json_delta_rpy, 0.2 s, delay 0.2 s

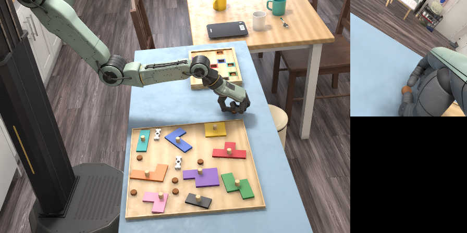R 774 -18 804, 2 0 -100, 100 -6 2, 5, tips 22 37 128, 24 70 131, 8 52 87, -13 49 77. Base. Camera 747 -1364 1848, -13 78 -61, 99 9 -9

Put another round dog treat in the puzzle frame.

{"arm": {"position": {"x": 0.0, "y": 0.0, "z": 5.0}, "grip": 0.01}}
